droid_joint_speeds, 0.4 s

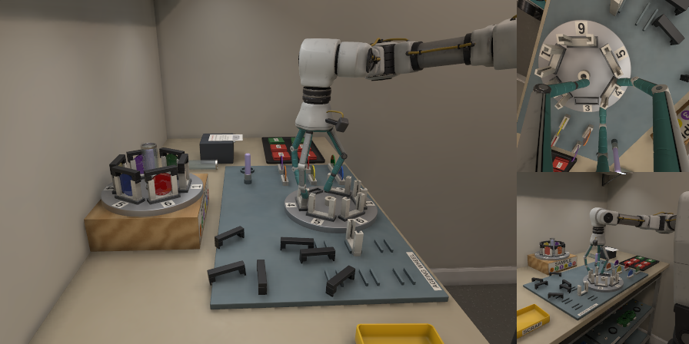R joints 78 48 -78 117 81 -96 65, 542 -189 73, 0 -2 -100, 100 3 0, 62, tips 0 -37 200, 33 19 200, -33 19 199. Torso joints 319. Base. Camera 679 570 414, -2 -93 -37, -100 2 0

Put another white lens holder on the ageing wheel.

[0.00, -0.02, 0.01, -0.09, 0.05, -0.01, -0.06, 0.73, 0.000, 0.000, 0.000, 0.000, 0.000, 0.000, 0.000, 0.000, 0.000, 0.000, 0.000, 0.000, 0.000]
